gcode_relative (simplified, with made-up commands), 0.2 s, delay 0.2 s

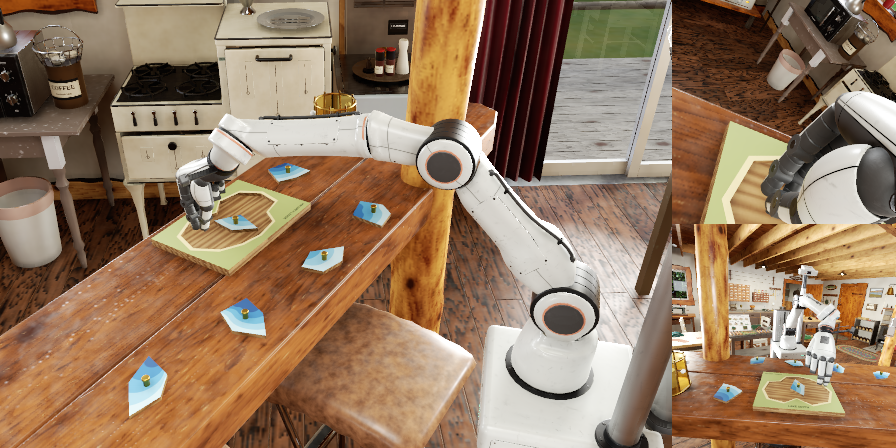R 839 -122 70, 3 -3 -100, 82 -57 4, 0, tips 21 60 176, 34 74 178, 9 74 178, -14 57 89, -30 56 81. Base. Camera 249 1023 895, 20 -81 -55, -97 -23 0

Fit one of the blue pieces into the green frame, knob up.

G91 G1 X-17.0 Y-28.4 Z5.9 A-0.2 B0.0 C1.6 S19.6
M100 (index) -0.8 0.1 -1.4
M100 (middle) -0.1 1.2 0.5
M100 (ring) 0.1 -0.1 1.3
M100 (little) 0.2 -0.1 1.6
